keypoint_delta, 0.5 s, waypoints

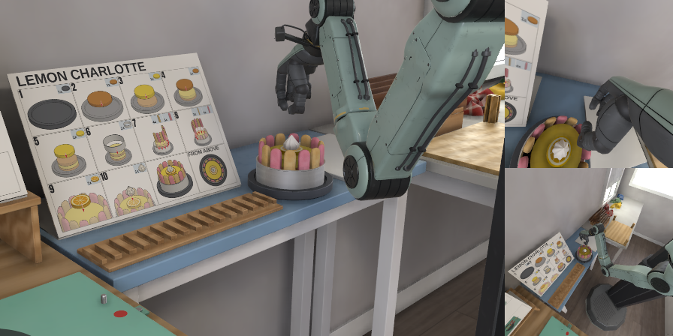R 87 343 1398, -7 100 -7, -28 5 96, 17, tips 22 31 129, 23 82 130, 8 52 89, -13 49 79. Base. Camera 486, 1 32 95, 100 -2 0

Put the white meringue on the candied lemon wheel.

R485500540552496498519503489t500500500i500500500m500500500r500500500 B500500500
